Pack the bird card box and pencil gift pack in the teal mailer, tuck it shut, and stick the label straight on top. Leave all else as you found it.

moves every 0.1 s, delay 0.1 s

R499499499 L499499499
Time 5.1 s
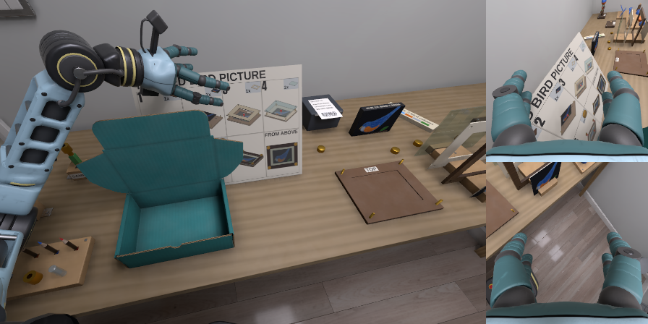C549 R638556278545585527582473450112t519434631i519566631m481566631r481434631e605524188 L475552361572538559556518419112t519566631i519434631m481434631r481566631e395582288 E509548

R499497499 L499498499
R499493499e500493500 L499493499e500494500
R500486499e500486500 L500486499e500487500
R500479499e500479500 L500478499e500479500
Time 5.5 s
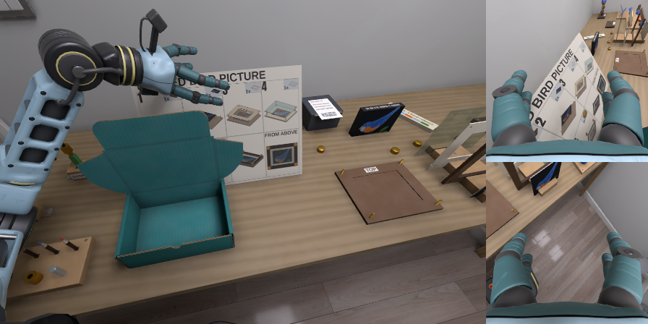C549 R638555278545585527582473450112t519434631i519566631m481566631r481434631e605525188 L475552361572538559556518419112t519566631i519434631m481434631r481566631e395582288 E509548

R500472499e501475501 L500472499e501474502
R499468499e501473501 L499469499e501472502
R499468499e501473501 L499468499e501471502
R499470499e500473501 L499470499e500472501
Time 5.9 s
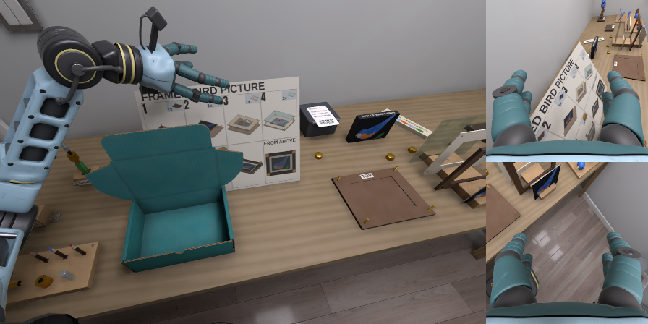C549 R638554278545585527582473450112t519434631i519566631m481566631r481434631e605524189 L475551361572538559556518419112t519566631i519434631m481434631r481566631e395581289 E509548

R499473499e500474500 L499473499e500474500
R499474499e500474500 L499474499e500475500
R499474499e500474500 L499474499e500474500
R499475499e500474500 L500475499e500475499
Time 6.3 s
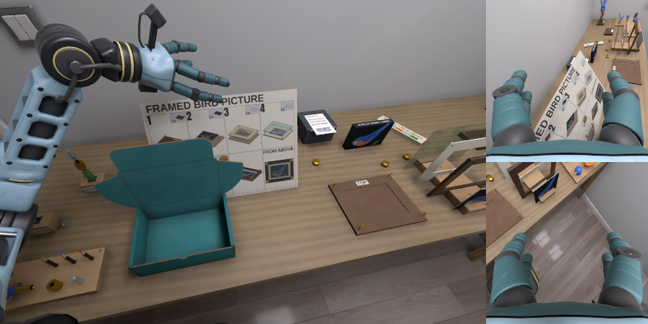C549 R638554278545585527582473450112t519434631i519566631m481566631r481434631e605525189 L475550361572538559556518419112t519566631i519434631m481434631r481566631e395582289 E509548

R500473499e500474500 L500474499e500474500
R500474499e500475500 L500474499e500475500
R500475499e500475500 L499474499e500475500
R499476499e500475500 L499475499e500476499
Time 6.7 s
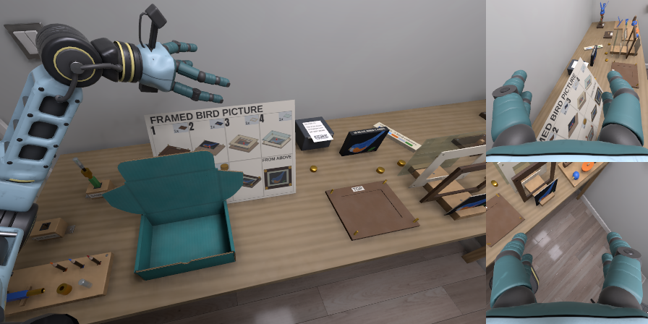C549 R638554278545585527582473450112t519434631i519566631m481566631r481434631e605524189 L475550361572538559556518419112t519566631i519434631m481434631r481566631e395581289 E509548

R499475499e500475500 L499475499e500475499
R499475499e500475500 L499476498e500476499
R499479499e500476499 L499479498e499477497
R499485499e500481499 L499485499e499483497
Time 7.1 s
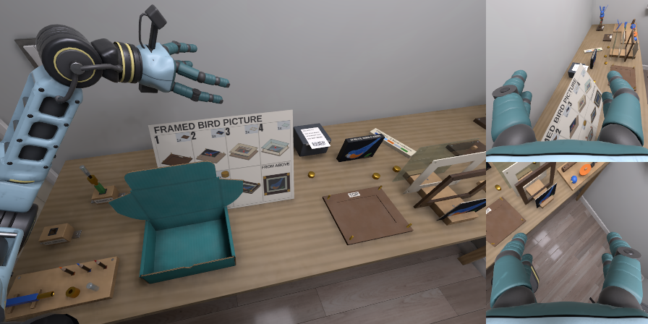C549 R638555278545585527582473450112t519434631i519566631m481566631r481434631e605524189 L475551361572538559556518419112t519566631i519434631m481434631r481566631e395581289 E509548

hold
hold
hold
R500499499
hold
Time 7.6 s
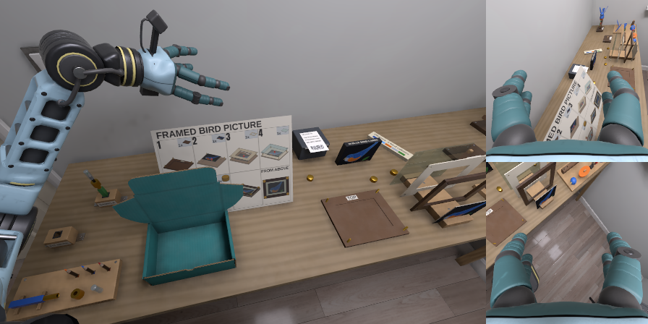C549 R638556278545585527582473450112t519434631i519566631m481566631r481434631e605524188 L475552361572538559556518419112t519566631i519434631m481434631r481566631e395581288 E509548

hold
L500499498500500499500
L501499497497500496500
L504498494492500489500e500504497
L507496490485500480500e499506494
L510492485477500470500e497509490
